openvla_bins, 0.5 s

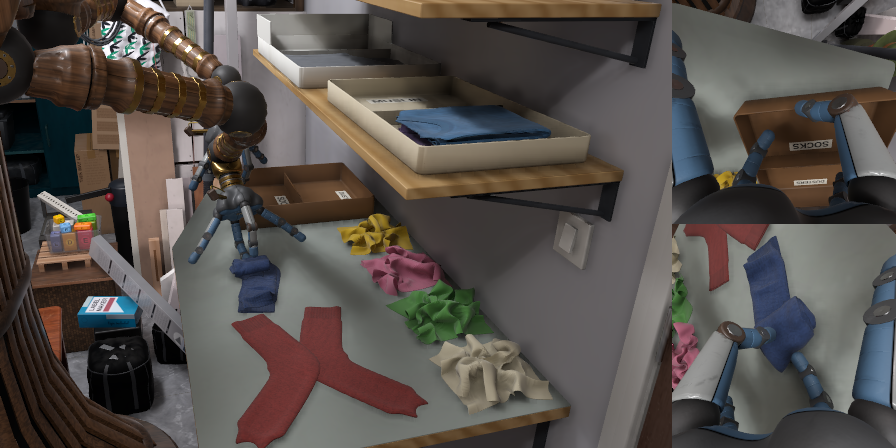R -215 75 1573, 29 93 -24, -36 33 87, 39, tips 0 -29 179, 143 0 160, 0 29 179, -146 0 157. L -305 -132 1817, -3 91 41, -82 -25 51, 50, tips 0 35 179, 146 0 158, 0 -35 179, -146 0 157. Camera 1552, 3 -91 -41

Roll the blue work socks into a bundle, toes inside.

130 132 127 128 128 128 25 128 135 128 128 128 128 128 121 128 128 128 128 128 128 128 128 128 128 65 128 128 128 128 128 128 128 128 128 128 128 128
